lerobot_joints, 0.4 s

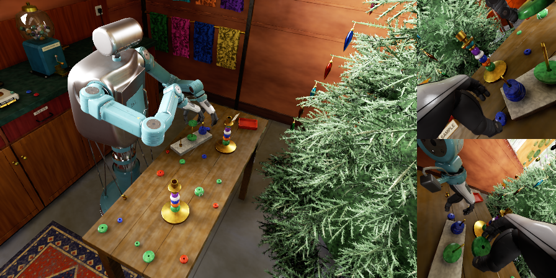R joints 85 18 -85 116 46 -86 73, 434 28 177, 0 0 -100, 92 40 0, 44, tips 15 17 125, 24 76 126, 6 77 125. L joints 30 36 -31 116 33 -78 22, 486 193 72, 0 0 -100, -94 34 0, 58, tips 15 -10 125, 23 -83 125, 6 -83 125. Torso joints 321. Base. Camera 704 -1074 1010, -12 76 -64, 98 21 6
{"right_j1.pos": 85.4, "right_j2.pos": 17.9, "right_j3.pos": -84.5, "right_j4.pos": 116.4, "right_j5.pos": 45.8, "right_j6.pos": -85.6, "right_j7.pos": 73.1, "right_grip.pos": 46, "right_thumb_x.pos": 15.1, "right_thumb_y.pos": 17.1, "right_thumb_z.pos": 124.7, "right_index_x.pos": 24.0, "right_index_y.pos": 76.1, "right_index_z.pos": 125.7, "right_middle_x.pos": 6.5, "right_middle_y.pos": 76.7, "right_middle_z.pos": 125.4, "left_j1.pos": 30.3, "left_j2.pos": 36.1, "left_j3.pos": -30.7, "left_j4.pos": 115.8, "left_j5.pos": 32.5, "left_j6.pos": -78.5, "left_j7.pos": 21.8, "left_grip.pos": 61, "left_thumb_x.pos": 14.5, "left_thumb_y.pos": -10.1, "left_thumb_z.pos": 124.7, "left_index_x.pos": 23.5, "left_index_y.pos": -83.2, "left_index_z.pos": 125.3, "left_middle_x.pos": 6.4, "left_middle_y.pos": -83.3, "left_middle_z.pos": 125.1, "t1.pos": 320.8, "forward.pos": 0.0, "left.pos": 0.0, "turn_left.pos": 0.0}

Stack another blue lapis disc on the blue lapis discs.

{"right_j1.pos": 86.3, "right_j2.pos": 13.2, "right_j3.pos": -84.4, "right_j4.pos": 114.1, "right_j5.pos": 46.5, "right_j6.pos": -86.6, "right_j7.pos": 73.5, "right_grip.pos": 31, "right_thumb_x.pos": 15.3, "right_thumb_y.pos": 23.4, "right_thumb_z.pos": 124.1, "right_index_x.pos": 23.8, "right_index_y.pos": 73.6, "right_index_z.pos": 125.5, "right_middle_x.pos": 6.4, "right_middle_y.pos": 74.3, "right_middle_z.pos": 124.7, "left_j1.pos": 27.3, "left_j2.pos": 37.0, "left_j3.pos": -30.5, "left_j4.pos": 112.5, "left_j5.pos": 32.0, "left_j6.pos": -72.7, "left_j7.pos": 19.7, "left_grip.pos": 61, "left_thumb_x.pos": 14.7, "left_thumb_y.pos": -9.5, "left_thumb_z.pos": 124.7, "left_index_x.pos": 23.4, "left_index_y.pos": -83.5, "left_index_z.pos": 125.3, "left_middle_x.pos": 6.4, "left_middle_y.pos": -82.6, "left_middle_z.pos": 125.1, "t1.pos": 321.1, "forward.pos": 0.0, "left.pos": -0.1, "turn_left.pos": 0.0}
